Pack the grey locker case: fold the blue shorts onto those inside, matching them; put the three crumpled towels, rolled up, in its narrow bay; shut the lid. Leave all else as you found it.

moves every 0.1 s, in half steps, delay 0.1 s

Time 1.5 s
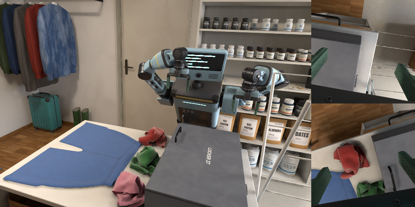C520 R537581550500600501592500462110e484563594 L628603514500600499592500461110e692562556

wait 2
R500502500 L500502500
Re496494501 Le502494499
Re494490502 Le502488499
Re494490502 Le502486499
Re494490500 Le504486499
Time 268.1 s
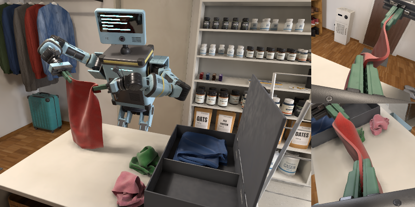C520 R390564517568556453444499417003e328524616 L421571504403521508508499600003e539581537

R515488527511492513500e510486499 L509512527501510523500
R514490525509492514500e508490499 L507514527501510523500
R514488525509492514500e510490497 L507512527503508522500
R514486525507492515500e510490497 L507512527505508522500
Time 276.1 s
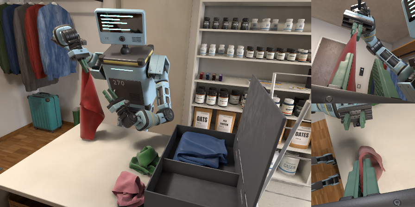C520 R406555535544588482461500408003e340515610 L431580529437430534547500588032e519631564

hold
hold
hold
hold
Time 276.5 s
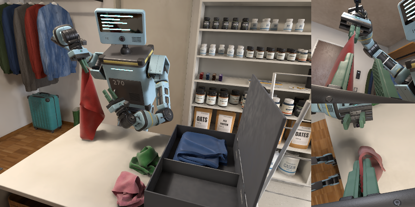C520 R406555535544588482461500408003e340515610 L431579530439428535549500587032e518631563

hold
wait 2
R503498501499488503500 L504504501500498500500
R503498501496476506500 L506506500499496498500
R503500501496472506500 L506508500499496498500
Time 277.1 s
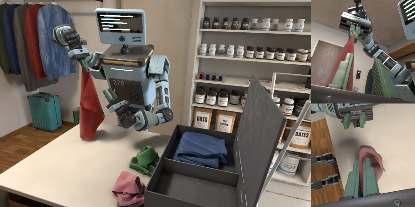C520 R406555535544588483465500406003e340515609 L431580530439428534549500587032e518632564

R501498502497472505500 L506508500499496498500
R501498502497472505500 L506508500499494496500
R501498502496472506500 L507508502499494496500
R503498501496470506500 L509508501499496498500
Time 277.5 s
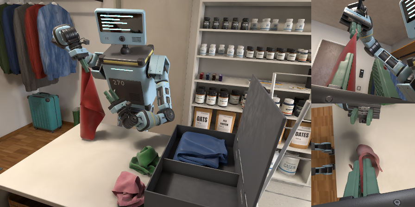C520 R406555536543590490485496401003e341517606 L432581530436430533546500589032e521632565

R503498501496468508500 L509508501499496498500
R500500500496468508500 L508510499499494496500
R501498502494466506500 L508510499499494496500
R501496502494466506500e515500487 L509510501499494496500
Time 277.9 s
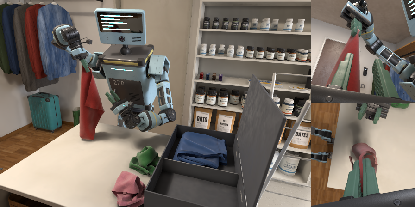C520 R407554536540592497509493401003e343519602 L434583530434432531542500591032e524633567

R501498502496466508500 L509510501499494498500
R501498502496464508500 L509510501499494498500
R500498500494462508500 L509510501499494496500
R500498500494462508500 L509510501499494496500
